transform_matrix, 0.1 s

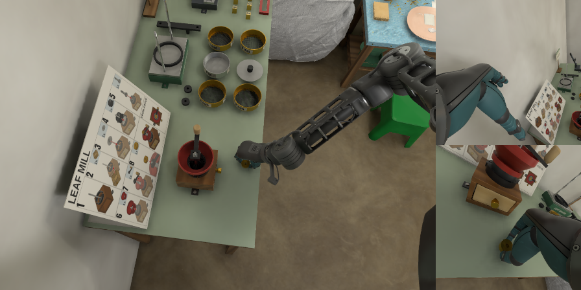R 379 -351 16, 0 0 -100, 93 -37 0, 11, tips 15 28 124, 15 65 125, 7 43 68, -10 40 61. L 650 40 703, 3 -33 -94, -77 60 -23, 96, tips 15 12 123, 21 -106 124, 4 -106 125, -13 -107 122. Camera 439 7 1022, 4 -38 -92, -99 -12 1
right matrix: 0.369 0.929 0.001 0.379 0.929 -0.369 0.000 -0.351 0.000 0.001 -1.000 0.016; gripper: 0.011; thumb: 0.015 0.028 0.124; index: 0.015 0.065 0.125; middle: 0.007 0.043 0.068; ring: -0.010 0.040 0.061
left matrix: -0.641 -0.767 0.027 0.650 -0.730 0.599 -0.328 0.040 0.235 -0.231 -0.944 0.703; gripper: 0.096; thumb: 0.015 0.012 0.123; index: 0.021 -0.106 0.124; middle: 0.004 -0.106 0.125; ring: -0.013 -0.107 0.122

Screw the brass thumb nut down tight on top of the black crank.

right matrix: 0.369 0.930 0.001 0.379 0.930 -0.369 0.000 -0.351 0.000 0.001 -1.000 0.016; gripper: 0.000; thumb: 0.016 0.045 0.119; index: 0.017 0.049 0.120; middle: 0.007 0.043 0.066; ring: -0.010 0.040 0.059
